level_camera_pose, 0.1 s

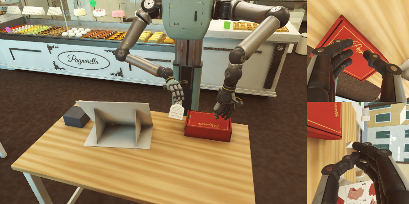R 123 674 1036, 22 24 -94, 1 -97 -24, 0, tips 0 -6 144, 23 -1 144, 0 7 147, -23 1 146. L 324 689 899, -13 99 -6, -89 -15 -44, 20, tips 0 20 145, 23 -18 147, 0 -18 147, -23 -18 147. Base. Camera 1642, -2 55 83, 100 3 0
R531668509522524406501403476000t500500500i500500500m500500500r500500500 L581672475487599494411485456020t500500500i500500500m500500500r500500500 B500500500

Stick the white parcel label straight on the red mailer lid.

R544668506522524405501403476000t500509495m500487494 L581672475487599494411486456020r500499500
